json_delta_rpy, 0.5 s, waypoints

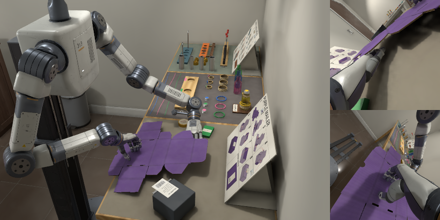R 274 -24 855, 31 3 -95, 6 100 5, 40, tips 14 19 124, 21 74 126, 4 74 125, -12 75 122, -27 77 109. L 533 135 793, 15 -35 -92, 0 93 -36, 30, tips 56 -104 75, 27 -144 96, 5 -154 102, -18 -145 98, -40 -122 85. Base. Camera 675 -1061 1765, -19 83 -53, 98 20 -3

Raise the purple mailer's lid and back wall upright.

{"right": {"position": {"x": 3.6, "y": -1.3, "z": -24.7}, "rotation": {"roll": -0.9, "pitch": -2.4, "yaw": 0.0}, "thumb": {"thumb_x": 0.2, "thumb_y": 0.3, "thumb_z": 0.0}, "index": {"index_x": 0.0, "index_y": -0.4, "index_z": 0.0}, "middle": {"middle_x": 0.0, "middle_y": -0.1, "middle_z": 0.0}, "ring": {"ring_x": -0.1, "ring_y": 0.4, "ring_z": 0.0}, "little": {"little_x": 0.1, "little_y": -0.7, "little_z": 0.2}}, "left": {"position": {"x": 0.2, "y": 0.0, "z": 0.1}, "thumb": {"thumb_x": 0.6, "thumb_y": 0.6, "thumb_z": 0.2}, "index": {"index_x": -0.1, "index_y": 0.0, "index_z": 0.0}, "middle": {"middle_x": 0.1, "middle_y": 0.8, "middle_z": -0.3}, "ring": {"ring_x": 0.2, "ring_y": 0.5, "ring_z": 0.6}, "little": {"little_x": -0.1, "little_y": 0.0, "little_z": 0.0}}}
